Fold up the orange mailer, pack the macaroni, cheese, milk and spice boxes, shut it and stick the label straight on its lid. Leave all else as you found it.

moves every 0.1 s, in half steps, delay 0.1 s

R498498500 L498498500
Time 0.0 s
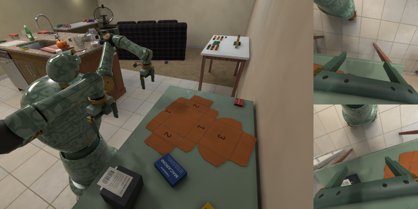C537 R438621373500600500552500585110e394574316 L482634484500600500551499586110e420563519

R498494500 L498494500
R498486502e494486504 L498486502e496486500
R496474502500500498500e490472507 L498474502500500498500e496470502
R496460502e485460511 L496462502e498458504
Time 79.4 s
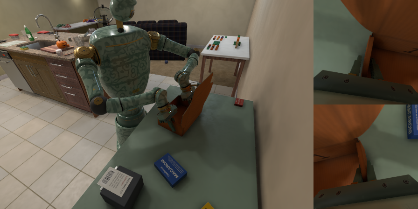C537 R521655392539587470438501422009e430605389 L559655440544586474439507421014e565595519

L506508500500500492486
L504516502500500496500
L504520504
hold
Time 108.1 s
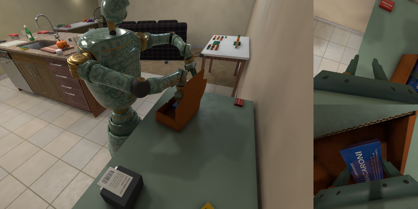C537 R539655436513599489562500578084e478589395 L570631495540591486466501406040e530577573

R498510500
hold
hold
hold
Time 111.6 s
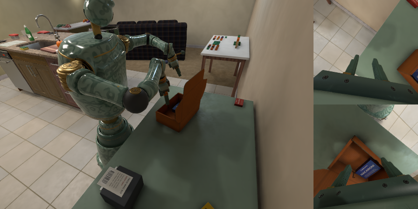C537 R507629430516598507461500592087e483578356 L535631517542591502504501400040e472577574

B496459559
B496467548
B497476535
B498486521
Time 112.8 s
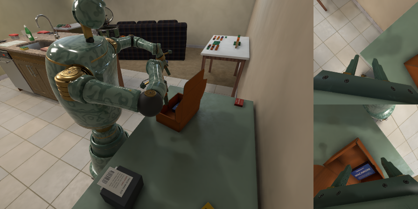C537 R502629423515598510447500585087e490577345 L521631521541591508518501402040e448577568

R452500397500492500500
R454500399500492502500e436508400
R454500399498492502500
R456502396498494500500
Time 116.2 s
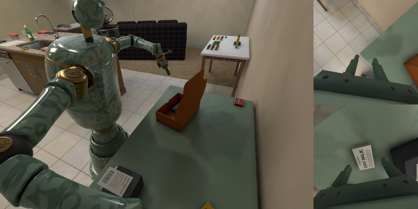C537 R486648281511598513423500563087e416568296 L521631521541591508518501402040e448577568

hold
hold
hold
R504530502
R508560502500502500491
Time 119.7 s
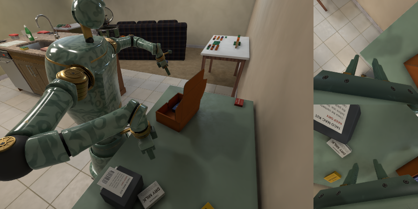C537 R490629339517598505472500596042e421569296 L521631521541591508518501402040e448577568

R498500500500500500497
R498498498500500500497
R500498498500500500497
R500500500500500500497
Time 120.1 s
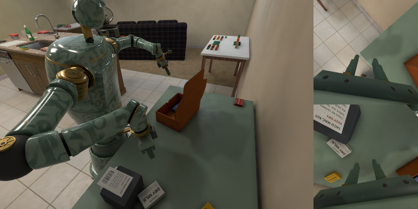C537 R490629339517598505472500596035e421568296 L521631521541591508518501402040e448577568

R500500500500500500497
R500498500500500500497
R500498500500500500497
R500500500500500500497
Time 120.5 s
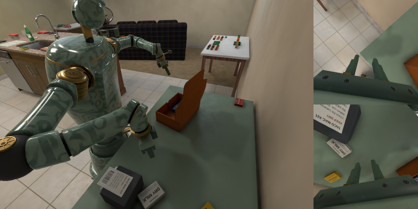C537 R490629339517598505472500596030e421568296 L521631521541591508518501402040e448577568

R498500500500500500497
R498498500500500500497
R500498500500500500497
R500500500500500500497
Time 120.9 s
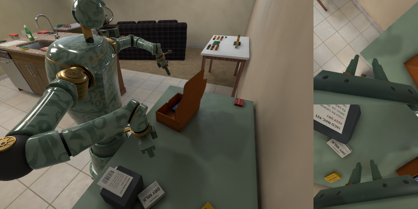C537 R490629339517598505472500596023e421568296 L521631521541591508518501402040e448577568

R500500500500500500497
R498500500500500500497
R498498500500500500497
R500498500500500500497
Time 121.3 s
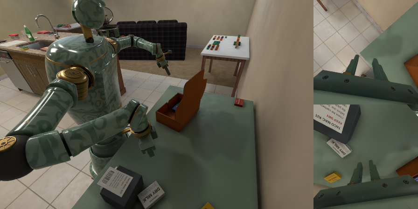C537 R490629339517598505472500596018e421568296 L521631521541591508518501402040e448577568

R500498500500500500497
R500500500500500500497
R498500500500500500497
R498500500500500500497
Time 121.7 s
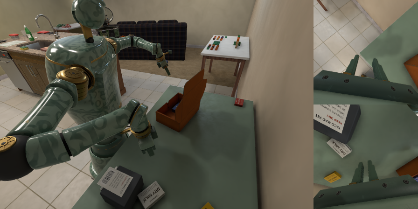C537 R490629339517598505472500596012e421568296 L521631521541591508518501402040e448577568

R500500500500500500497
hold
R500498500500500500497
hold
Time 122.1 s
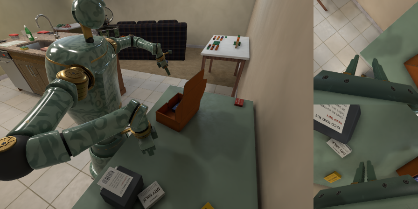C537 R490629339516599505472500596001e421569296 L521631521541591508518501402040e448577568

R498498498500500500537
R502502472498488504500
R512508429493472512540
R518516401491462519535
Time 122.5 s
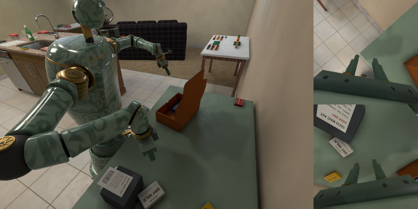C537 R492630329510599504459501591067e421568296 L521631521541591508518501402040e448577568

R518524397491458521525
R511548421491468517500
R506580458494484508500
R501580484496494502500
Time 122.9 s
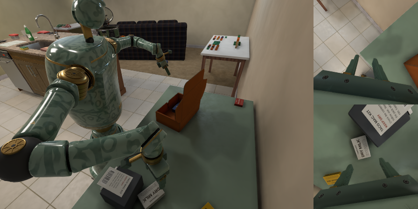C537 R494640316500600501443499582078e426571296 L521631521541591508518501402040e448577568

R498554496498498500500
R498524500
R498508500
hold
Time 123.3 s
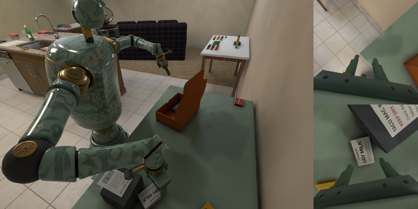C537 R494648315500600500442500581078e427573296 L521631521541591508518501402040e448577568

hold
R500504502
R502534502
R502562500500498500500
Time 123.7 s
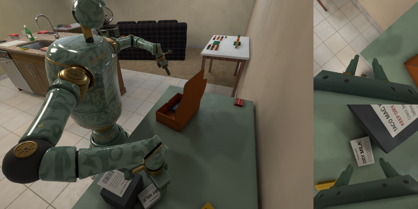C537 R495651315500600500442500582078e428574297 L521631521541591508518501402040e448577568

R502556498
R500534500500500500479
R498514500
R498504500
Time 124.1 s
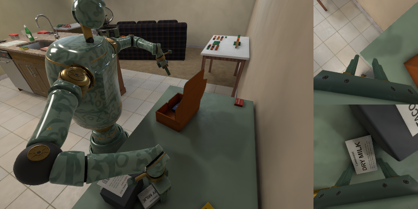C537 R495659315500600500442500581058e430577297 L521631521541591508518501402040e448577568

R500502500
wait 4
R500500500500500498497
R500494500
R506482498500500500500
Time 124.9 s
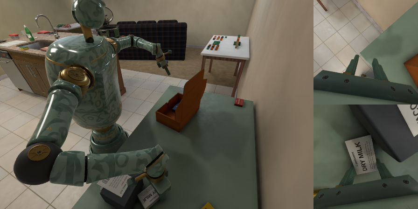C537 R495660315500600500441500581057e430577297 L521631521541591508518501402040e448577568

R512462495
R512432493
R508404496
R506392506500504500500
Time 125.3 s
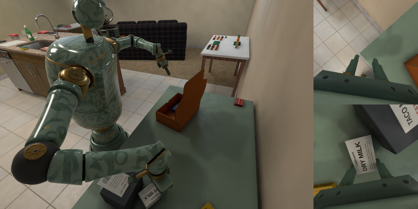C537 R497646314500600500441500581057e428574297 L521631521541591508518501402040e448577568

R503398520500508500500
R501424552500518500500
R497454584500526500500
R492480603500530502500
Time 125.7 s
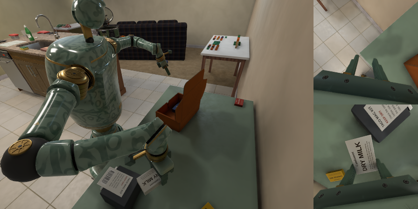C537 R497629324501600500452501588057e430572297 L521631521541591508518501402040e448577568

R490496609500532502500e547508509
R488502611500534500500
R488500609500534500500
R488502611502534500500
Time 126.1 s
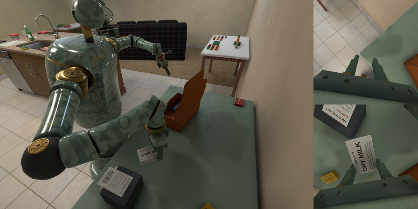C537 R495629348500600499474501597057e441574299 L521631521541591508518501402040e448577568

R490502611502534500500
R490500611502534500500
R490500609502534500500
R490500609500534500500
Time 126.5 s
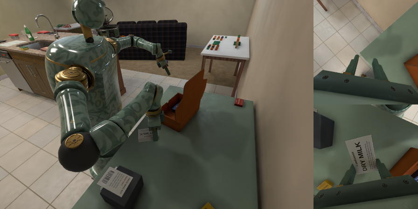C537 R493629371500600500499500600057e458577308 L521631521541591508518501402040e448577568

R494500609500534500500
R510502606502536500500
R530504600502538500500
R555506589502538500500
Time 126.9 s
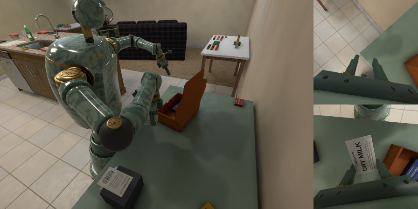C537 R495630393500600499525501597057e477576324 L521631521541591508518501402040e448577568

R575508578502536500500
R584510567502534498500
R588510563502534498500
R590508563502536498500e535512578
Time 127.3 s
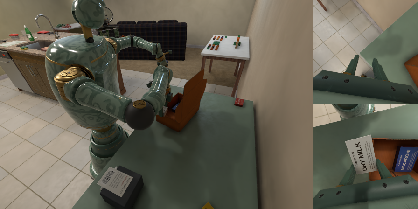C537 R510632407500600499546501589057e488576341 L521631521541591508518501402040e448577568

R585508557502532498500
R554508535500520498500
R521508511
R504504498502502498500
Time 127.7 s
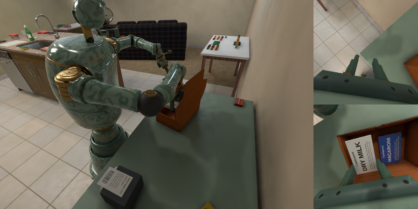C537 R524634417500600499562501578057e492578352 L521631521541591508518501402040e448577568

hold
hold
hold
hold
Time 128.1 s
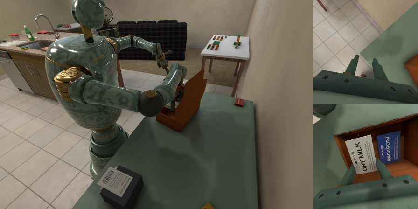C537 R524634417500600500562500578057e492578352 L521631521541591508518501402040e448577568

hold
R498498498
hold
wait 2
R496542500
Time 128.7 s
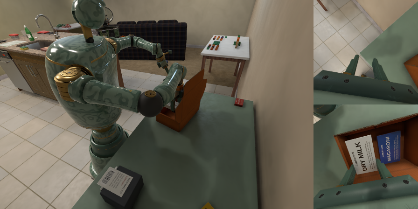C537 R524635417501600500562500578057e492578351 L521631521541591508518501402040e448577568

R494584502
R494604502
R498596500
R498566500
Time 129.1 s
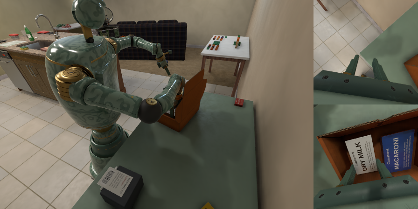C537 R523656417500600500562500578057e490590353 L521631521541591508518501402040e448577568

R498532500500498500512
R498510500
hold
hold
